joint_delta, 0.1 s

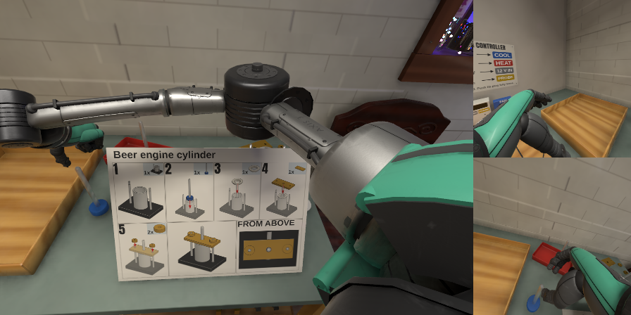R joints 92 20 -91 85 42 -90 124, 624 -52 209, 31 17 -94, 61 -79 6, 37, tips 14 21 125, 24 73 126, 7 72 125, -10 40 66, -21 39 60. L joints -9 10 12 137 20 -50 36, 485 249 204, 61 -41 -67, -78 -48 -41, 96, tips 15 12 123, 21 -106 124, 4 -106 125, -13 -107 122, -28 -104 102. Torso joints 273. Base. Head -41 37. Camera 107 -57 556, 54 -53 -65, -65 -75 6

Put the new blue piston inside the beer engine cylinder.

R490501498503493507505499t500500500i500500500m500500500r500500499l500500500 L500500501501501500500500 B500500500
